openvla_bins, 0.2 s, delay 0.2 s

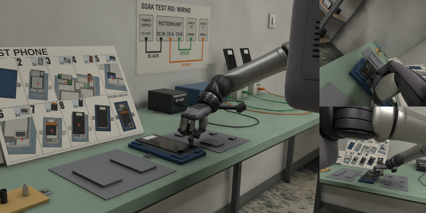R 83 97 936, -22 97 -4, -68 -18 -71, 0, tips 18 37 67, 15 40 104, 5 37 63, -8 34 55. Base. Camera 310, 2 -98 -21

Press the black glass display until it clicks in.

121 121 126 128 128 128 0 128 128 128 128 128 128 128 128 128 128 128 128 128 128 128
